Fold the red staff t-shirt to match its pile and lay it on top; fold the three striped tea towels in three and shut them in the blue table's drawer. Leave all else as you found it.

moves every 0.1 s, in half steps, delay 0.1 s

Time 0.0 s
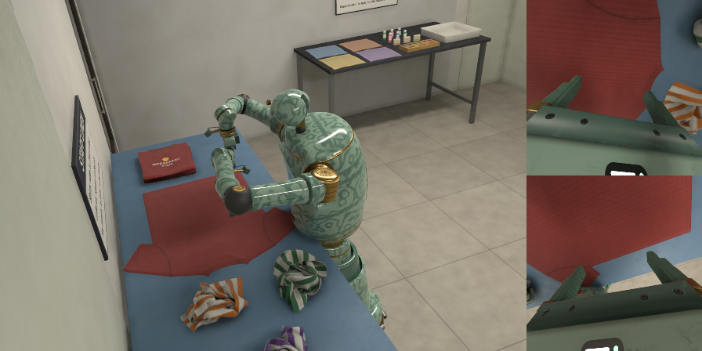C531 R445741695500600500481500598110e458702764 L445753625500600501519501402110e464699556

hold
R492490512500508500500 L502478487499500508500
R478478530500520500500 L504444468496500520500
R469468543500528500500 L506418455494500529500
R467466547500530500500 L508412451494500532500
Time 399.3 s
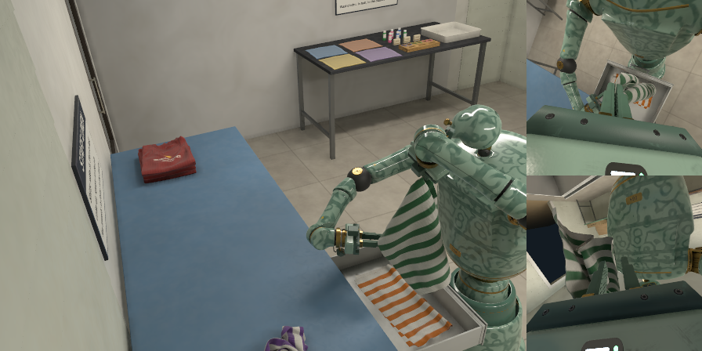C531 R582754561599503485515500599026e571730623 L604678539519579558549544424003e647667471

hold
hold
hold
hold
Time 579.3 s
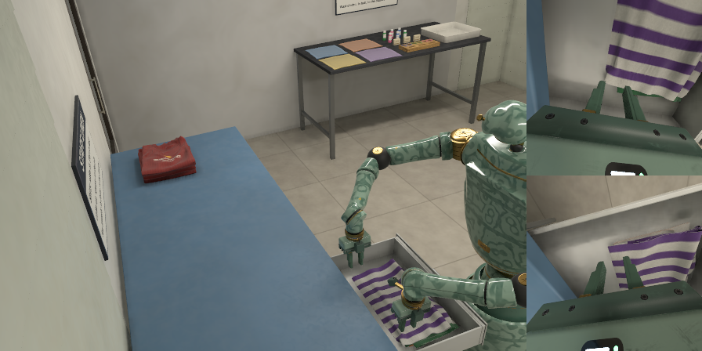C531 R563803587504600492594499533032e595725650 L591803510497600509595500533032e655732475

R535414507 L530414516503500500500
R542406508496500498500 L536404519
R543404507495500497500 L538404520506500500500
R542404508 L537404521506500500500
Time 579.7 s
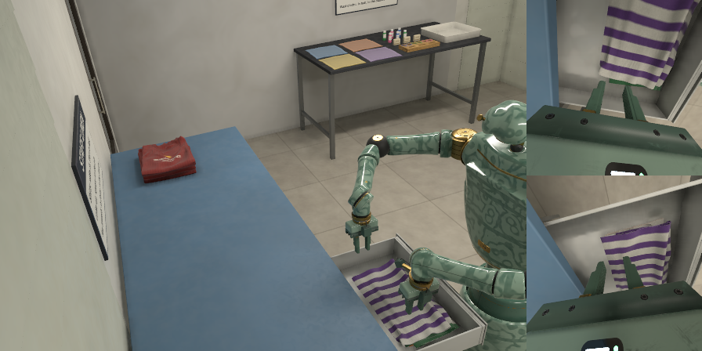C531 R571785589503599489594500533032e595716658 L597785513496599510595500533032e658723469

R541410507497500497500 L534410518
R527442503 L523442511503500500500
hold
L500498500
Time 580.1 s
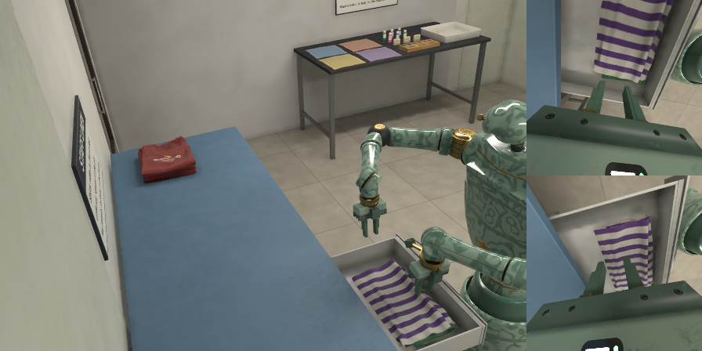C531 R577770590504599487594500533032e597708664 L603770516495599513594500533032e662715465

R500500500
hold
hold
hold
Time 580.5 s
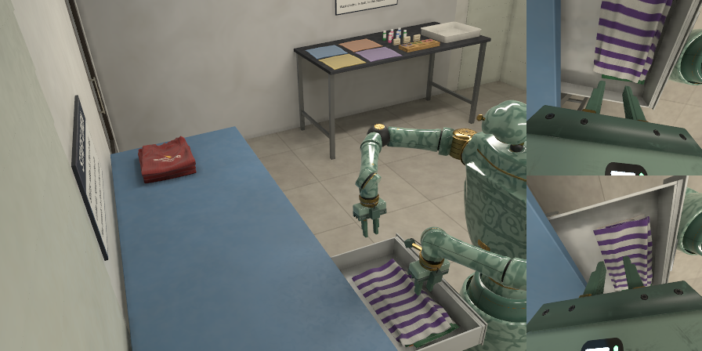C531 R577770590505599488594499533032e597708664 L602770516496599513595500533032e662715465

hold
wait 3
R542500490500502503489 L515496490497508500509
R584500480502502506479 L530492476496516498518
R605500474504500507500 L539488469494520500500
